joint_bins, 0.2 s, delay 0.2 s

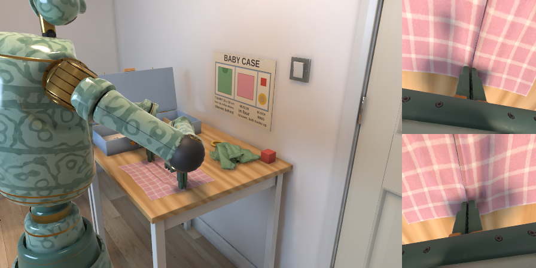R joints 59 44 -79 111 -154 101 -56, 404 -185 13, 0 1 -100, 100 1 0, 2. L joints 50 22 -68 102 88 -121 19, 409 72 13, 0 0 -100, -100 1 0, 2. Torso joints 299. Base. Camera -112 -1049 592, 53 77 -36, 82 -57 0

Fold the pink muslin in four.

130 129 128 130 129 130 128 0 130 129 127 131 132 126 132 0 128 128 128 128
